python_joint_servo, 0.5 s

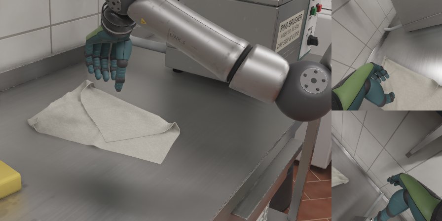R joints 98 16 -68 73 -120 93 -130, 663 -40 1239, 0 0 -100, 100 2 0, 96, tips 15 -12 123, 21 106 124, 4 106 125, -13 107 122, -28 104 102. L joints 43 40 -20 79 72 -84 -41, 613 327 972, 1 1 -100, -60 80 0, 41, tips 15 -19 124, 21 -75 125, 4 -75 125, -13 -75 122, -27 -77 109. Camera 288 1147 1313, 23 -88 -42, -96 -28 7
right.servo_j([1.706, 0.277, -1.190, 1.280, -2.096, 1.618, -2.265])
right.gripper.move(0.096)
right.move_thumb(0.015, -0.012, 0.123)
right.move_index(0.021, 0.106, 0.124)
right.move_middle(0.004, 0.106, 0.125)
right.move_ring(-0.013, 0.107, 0.122)
right.move_little(-0.028, 0.104, 0.102)
left.servo_j([0.756, 0.706, -0.345, 1.380, 1.251, -1.466, -0.724])
left.gripper.move(0.041)
left.move_thumb(0.015, -0.019, 0.124)
left.move_index(0.021, -0.075, 0.125)
left.move_middle(0.004, -0.075, 0.125)
left.move_ring(-0.013, -0.075, 0.122)
left.move_little(-0.027, -0.077, 0.109)

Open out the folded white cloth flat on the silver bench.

left.servo_j([0.770, 0.776, -0.330, 1.290, 1.446, -1.658, -1.123])
left.gripper.move(0.042)
left.move_index(0.021, -0.074, 0.125)
left.move_middle(0.004, -0.075, 0.126)
left.move_ring(-0.012, -0.076, 0.121)
left.move_little(-0.027, -0.078, 0.109)
